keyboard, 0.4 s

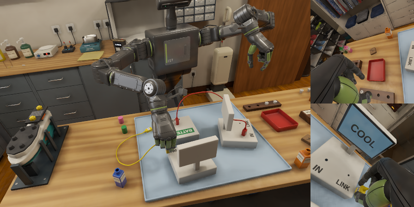R 4 531 477, -2 100 -1, 26 0 -97, 5, tips 15 32 124, 16 61 125, 7 44 68, -10 42 60, -22 41 54. L 406 373 755, 0 100 0, -66 0 75, 17, tips 15 -25 124, 15 -69 125, 6 -43 74, -10 -40 66, -22 -39 59. Base. Camera 612, -5 57 82, 100 9 0

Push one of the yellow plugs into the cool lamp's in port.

R> d2 w1 i1 l2 x5 thumb 0 1 0 ring 0 -1 1 little 1 -1 1 L> x1
